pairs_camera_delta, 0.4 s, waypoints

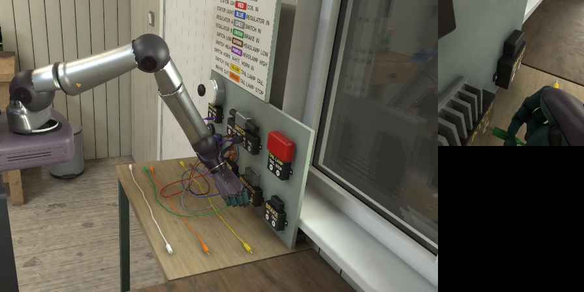R 76 186 1361, 30 76 57, 44 42 -79, 0, tips 17 36 107, 18 55 110, 6 45 63, -10 43 56, -22 42 51. Base. Camera 742, 7 -92 -39

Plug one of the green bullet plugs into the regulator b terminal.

position x=+9 y=-4 z=+5 rotation rx=+0.5 ry=+0.2 rz=-0.5 thumb thumb_x=+3 thumb_y=+21 thumb_z=-14 index index_x=+5 index_y=-21 index_z=-17 ring ring_x=+0 ring_y=+0 ring_z=+0 little little_x=+0 little_y=+0 little_z=+0 | base forward=+0 left=+0 turn_left=+0.0
